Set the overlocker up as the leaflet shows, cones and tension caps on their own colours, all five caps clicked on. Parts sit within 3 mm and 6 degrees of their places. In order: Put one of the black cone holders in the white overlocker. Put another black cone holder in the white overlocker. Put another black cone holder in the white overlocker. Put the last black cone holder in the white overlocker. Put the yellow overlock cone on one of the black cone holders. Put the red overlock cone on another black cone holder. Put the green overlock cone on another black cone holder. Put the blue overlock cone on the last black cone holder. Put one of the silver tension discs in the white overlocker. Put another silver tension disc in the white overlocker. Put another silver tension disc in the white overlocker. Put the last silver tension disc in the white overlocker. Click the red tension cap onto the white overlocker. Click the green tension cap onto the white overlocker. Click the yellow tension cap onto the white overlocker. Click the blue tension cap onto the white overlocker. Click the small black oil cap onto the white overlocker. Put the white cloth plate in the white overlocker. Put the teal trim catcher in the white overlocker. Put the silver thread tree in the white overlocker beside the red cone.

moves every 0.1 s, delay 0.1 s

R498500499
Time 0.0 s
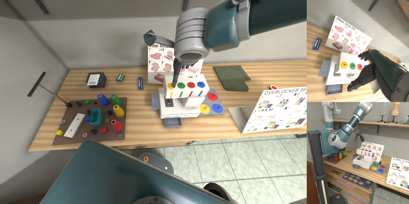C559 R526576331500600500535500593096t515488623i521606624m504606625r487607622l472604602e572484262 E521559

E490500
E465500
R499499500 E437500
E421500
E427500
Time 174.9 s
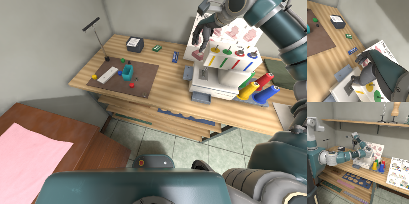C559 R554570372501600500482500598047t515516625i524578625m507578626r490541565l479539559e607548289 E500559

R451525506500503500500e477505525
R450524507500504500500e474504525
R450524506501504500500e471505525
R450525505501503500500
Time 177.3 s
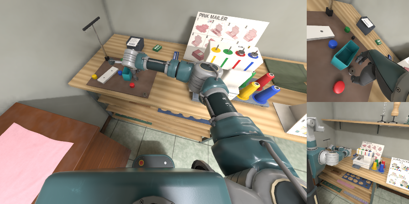C559 R471624378500600500500500600047t515516625i524578625m507578626r490540566l479539559e547569318 E500559

R500516498t500505500i500495500m500495500
R500512499t500505500i500495500m500494500
R500508499t500504500i500495500m500494500
R499505499t500504500i500495500m500494500
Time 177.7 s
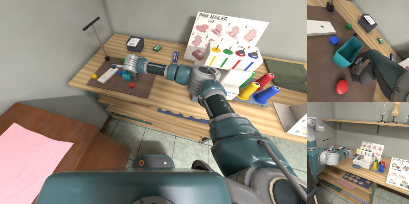C559 R471630378500600500500500600035t515522625i524571625m507571626r490540566l479539559e547572318 E500559

Rt500505500i500495500m500494500
Rt500505500i500495500m500494500
Rt500506500i500495500m500494500
Rt500507500i500495500m500494500
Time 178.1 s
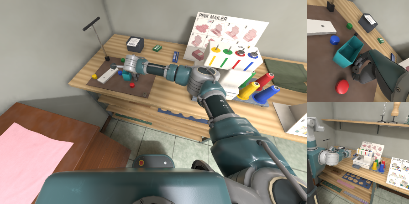C559 R471630378500600500500500600025t515524625i524565625m507563626r490540566l479539559e546573318 E500559

Rt500507500i500495500m500494500
Rt501505499i500499500m500498499
Rt501510497i499498499m499497498r500500499l500500499
Rt501514496i499496498m499496497r500500497l500500497
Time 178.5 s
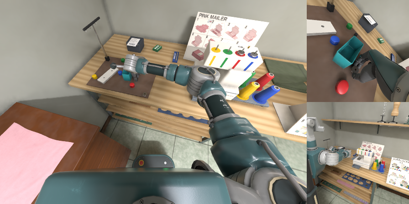C559 R471630378500600500500500600021t515525626i524562626m507560626r490540566l479539559e546573318 E500559

Rt501515496i499494498m500495497
Ri499493498m500494498r500500497
Rr500500497l501501498
Rl501501498
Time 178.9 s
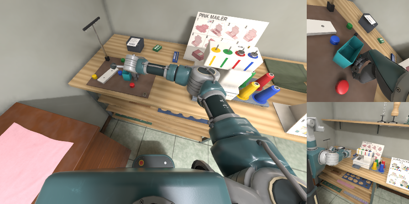C559 R471630378500600500500500600019t515527625i524563625m506560625r490540562l479539556e546573318 E500559

R500500499r500500497l501501498
R502491499l500500498
R505479498r500501497l500500498
R514465497500501500500t501512497i499494498m500495498l500500498e516482503
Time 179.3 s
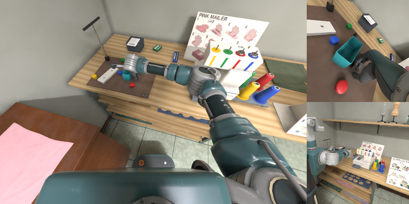C559 R472628378500600500500500600019t515527625i524563625m506560626r490540559l479540554e547573318 E500559

R525459495t501510498i499495499m500496498r500501498l500501498e526478502
R534457494r500501499e534478499
R538460494500501499500t501512497i499494498m500495497r500501499e536479496
R541462494t501513497i499493498m500494498
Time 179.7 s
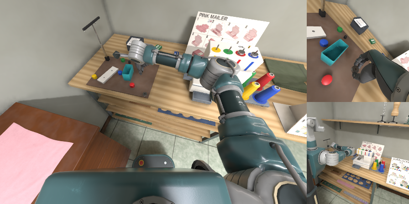C559 R483611376500600500501500600020t515527625i524563626m506560625r490542557l478541551e557564318 E500559

R543465494r499501499
R545467494500499500500
R546469494
R547471494t501510498i499495498m499496498e539486482
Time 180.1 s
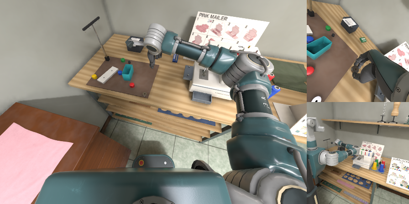C559 R501597374500600500501500600019t515527625i524563626m507560626r490543556l478541551e574557314 E500559

R548472493e537485480
R548472493
R548472494
R548473494
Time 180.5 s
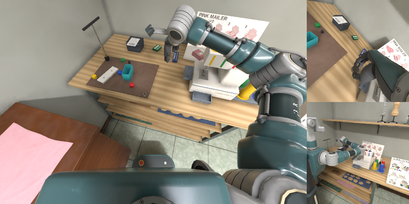C559 R521585372500600500501500600020t514527625i524563625m506560625r490543556l478541551e590552306 E500559

R547471494
R546469494
R545468495e523489476
R545468495e519488478
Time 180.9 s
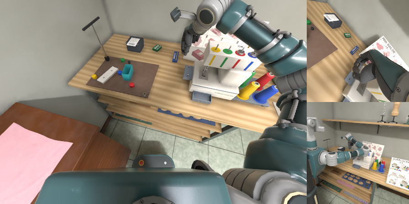C559 R541573370500600500501500600020t514527625i524563625m506560625r490543556l478541551e601548296 E500559

R545468496e517490479
R547471496e515494480
R548474496500500499500e514494480
R548481495e514498479
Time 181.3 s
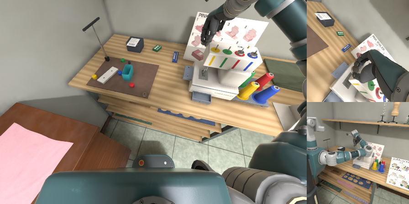C559 R561561369500600500501500600020t514527625i524563625m506560625r490543556l478541551e609544287 E500559

R547488496e513501480
R543496496e512501480
R537502497e510504483
R530504497e508506486
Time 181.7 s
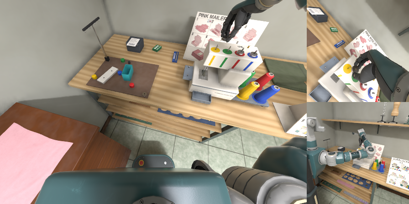C559 R580557368501600500501500600020t514527625i524563625m506560625r490543556l478541551e614544278 E500559

R523507497e507505487
R513509498
R506509499
R501506499
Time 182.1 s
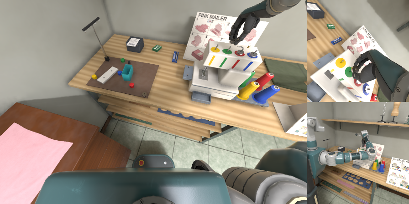C559 R589560368500600500501500600020t514527625i524563625m506560625r490543556l478541551e617546274 E500559

hold
hold
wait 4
R498502499
R498504499
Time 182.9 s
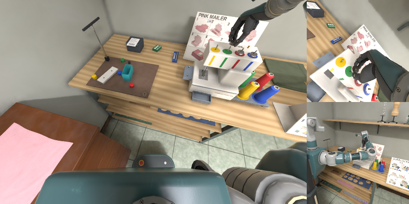C559 R589562368501600500501500600020t514527625i524563625m506560625r490543556l478541551e617546273 E500559

R499506499
R499506499
R499507499
R499507499
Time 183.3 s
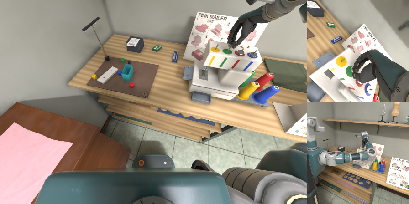C559 R589564368501600500501500600020t514527625i524563625m506560625r490543556l478541551e618547272 E500559

R499505498
hold
hold
hold
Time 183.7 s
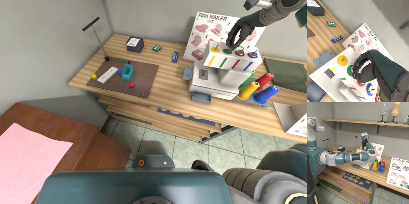C559 R589566367501600500501500600020t514527625i524563625m506560625r490543556l478541551e618548271 E500559

R498504499t500510498i499494499m501496499
R498509499
R499510499
R499508499
R499505499
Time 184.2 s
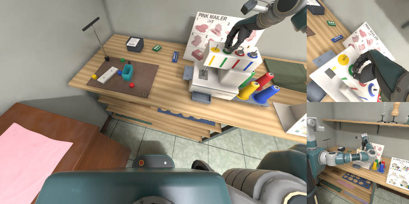C559 R589569368501600500501500600020t514527625i524562626m507561626r490543556l478541551e618549271 E500559

R499503499
hold
Rt502512497i499494498m499495498
Rt502513497i499493498
Rm499494497
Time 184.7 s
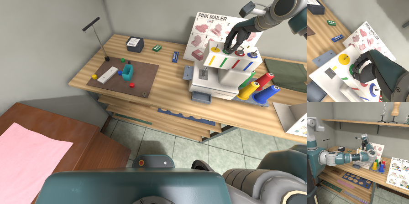C559 R589571368501600500501500600019t514527625i524562626m507560626r490543556l478541551e619549271 E500559

Rt502510498i499495498m500496498
R499502499t501503499i500498499m500499499
R499503499t500499500i500501500m500501500
R499502499t500499500i500501500m500501500
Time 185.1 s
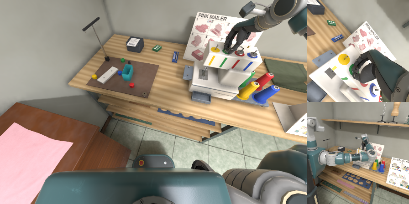C559 R590571368501600500501500600020t514527625i524563625m506561626r490543556l478541551e619549271 E500559

R498499499t500498500i500502500m500502500
R496490498t500497500i500502500m500503500
R492481498t500494500i500506500m500507500r500499501l500499501
R477475496t501490500i500510500m500513500r501497503l500499504
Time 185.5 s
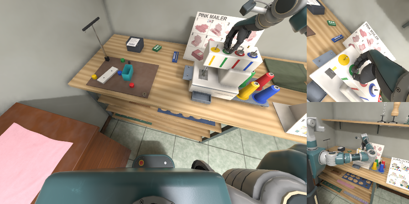C559 R589568367501600500501500600026t513524625i524565626m506564626r490543556l478541551e618549271 E500559

R461477494t501491500i500511500m500513500r500498506l500499503
R450486493t501495500l501499506e491491516
R446497492t501499500r500500503e491495516
R447509491r500500502l501499504e491501516
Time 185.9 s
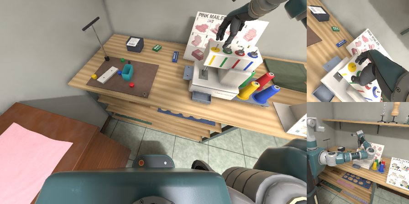C559 R573561366501600500501500600047t514515625i524577626m506577626r490540562l478540557e615545277 E500559

R449518491r500500502e490504517
R451524491r500500502e490506516
R451526490500500501500r500500502e490508516
R452528490r500500502e488507517
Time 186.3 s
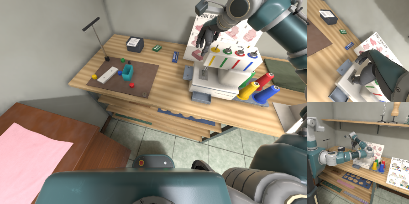C559 R554568363501600500501500600047t515516625i524577626m506578626r490540564l479539559e611546284 E500559

R453527489
R453528489
R453527489
R453528488
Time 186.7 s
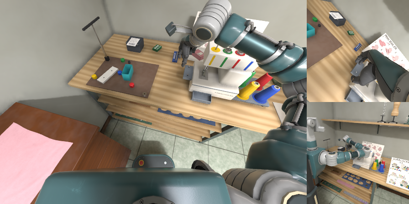C559 R533581358500600500501500600047t515516625i524577626m506578626r490540566l479539559e605549292 E500559

R453528488
R454530488
R455531488e471513522
R457533488e473515519
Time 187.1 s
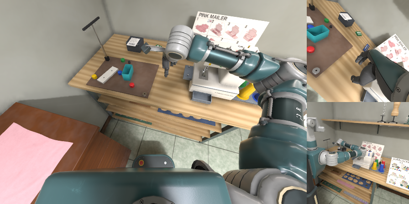C559 R514593353500600500501500600047t515516625i524577626m506578626r490540566l479539559e594555303 E500559

R459534488e472518517
R463535488e473520514
R466534489e472520512
R471530491e476518509
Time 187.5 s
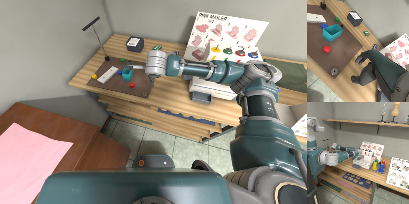C559 R498608348500600500501500600047t515516625i524577626m506578626r490540566l479539559e581562310 E500559

R475527492500499501500e480515506
R480524494e485515503
R485520495e487513502
R491516497
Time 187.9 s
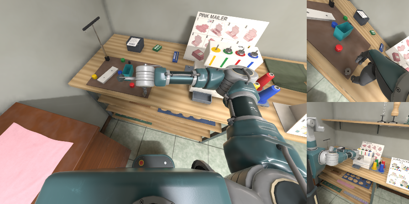C559 R488619346500600500500500600047t515516625i524577626m506578626r490540566l479539559e572568313 E500559

R496512498
R498506498
R499502499
hold
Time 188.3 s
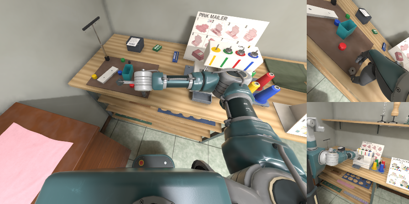C559 R487623345500600500500500600047t515516625i524577626m506578626r490540566l479539559e570572313 E500559

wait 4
R500500499
hold
hold
hold
R499507499500501499500t500505500i500494500m500494500
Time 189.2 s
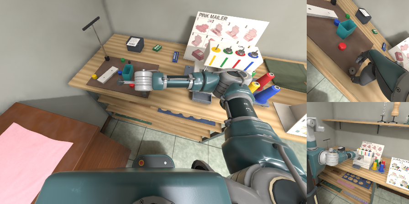C559 R487623345500600500500500600047t515516625i524577626m506578626r490540566l479539559e570572313 E500559

R499514498
R499516498t500505500i500494500m500494500
R499512498t500505500i500494500m500494500
R499507499t500505500i500494500m500494500
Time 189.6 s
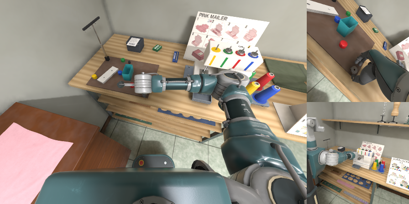C559 R487628345501600500501500600037t515520625i524571626m506572626r490540566l479539559e570574313 E500559

R499505499t500505500i500494500m500494500
Rt500505500i500494500m500494500
Rt500505500i500494500m500494500
Rt500506500i500493500m500494500
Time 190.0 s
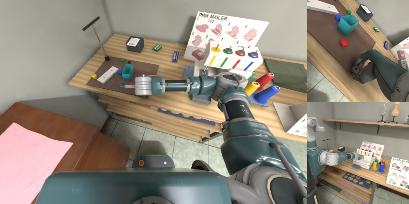C559 R487630345500600500501500600026t515525625i524565626m506566626r490540566l479539559e570575312 E500559

Rt500500499i499499499m500494499
Rt501506498i499496498m500498498
Rt501511497i499495498m500497498r500501498l500501498
Rt501516496i499493498m500497498r500500497l501500497
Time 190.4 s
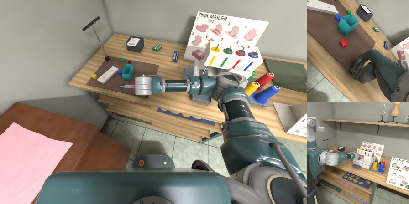C559 R487630345500600500501500600021t515525625i524562625m506561626r490540566l479539559e570575312 E500559

Rm500496498r500500497l501500497
Rt501513497r500500497l501500497
Rm499495498r500500497
Rr500500497l500500498
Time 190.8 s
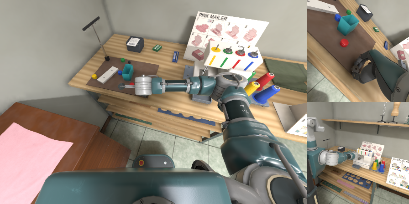C559 R487630345500600500501500600020t514528624i524563625m507561625r490540562l479539556e570575312 E500559

Rt502513497r500500497l500500498
R500499499
R501490499r500501497l500501498
R504477501t502511498m500496499e506486502
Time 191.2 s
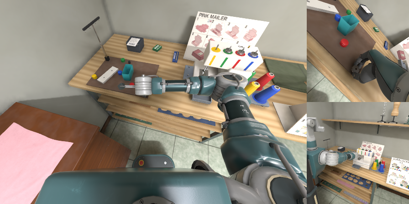C559 R487630345500600500501500600019t514528624i524563626m506561625r490540559l479539554e570575312 E500559

R512464503t502509498i499494498m500497499e513477501
R522456506r499501499l500501499
R529453508500502500500r499502499
R532453510500503500500
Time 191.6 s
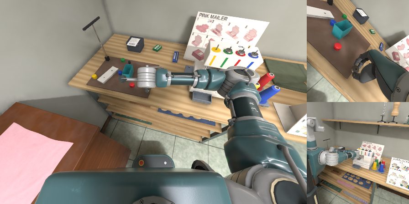C559 R492617346500600500501500600020t515528625i524563625m506561625r490541557l478541552e575568312 E500559

R535455511500505499500
R537458512500507499500e524475489
R539460512500507500500e525478486
R540461512500506500500e525480484
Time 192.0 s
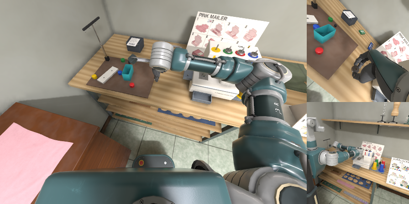C559 R507598351501600500508500600020t515528625i524563625m506561625r490542556l478541551e586558308 E500559

R542463511500505500500e525483482
R542463511500503499500
R542463510500502499500
R542463510500502499500
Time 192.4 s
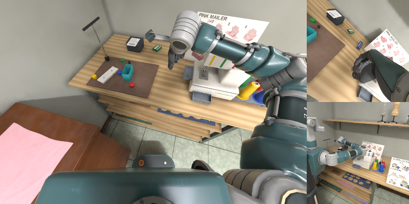C559 R524583357500600500515500599020t515528625i524563625m506561625r490542556l478541551e596550301 E500559

R543464510
R543464511500501500500e517487481
R544466511e515488482
R545467511e513489483
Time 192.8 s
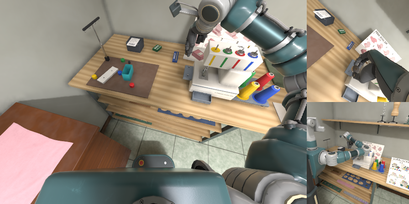C559 R543568362501600499517500598020t515528625i524563625m506561625r490542556l478541551e604545293 E500559

R545472511501501499500
R545478511
R541489511500501500500t501511498i499493499
R536499510t500510498
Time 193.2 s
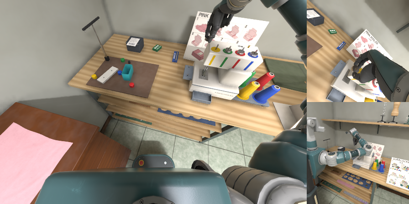C559 R562556367501600500518500598020t515528625i524563625m506561625r490542556l478541551e608541287 E500559

R529508507t500511497
R521513504t501510497
R511514502t502509498
R503512501
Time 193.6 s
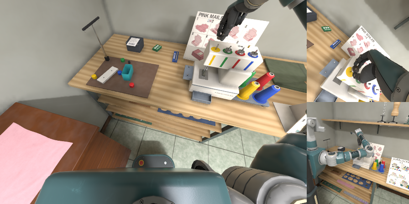C559 R575558371500600500519500598019t514528624i525563626m506561625r490542556l478541551e611544283 E500559

R499507500
hold
R499499498
hold
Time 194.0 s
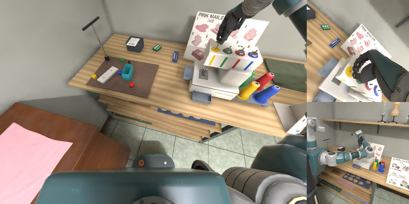C559 R576562371500600500519500598020t514528625i525563626m506561625r490542556l478541551e612545282 E500559

hold
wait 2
R499501499
R499502499
R499504499
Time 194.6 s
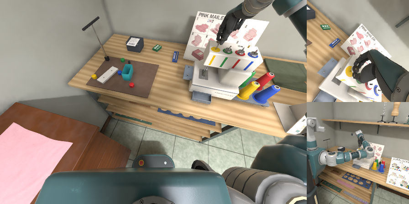C559 R576562371500600500519500598020t514528625i525563626m506561625r490542556l478541551e612545282 E500559

R499506499
R499508499
R499508499
hold
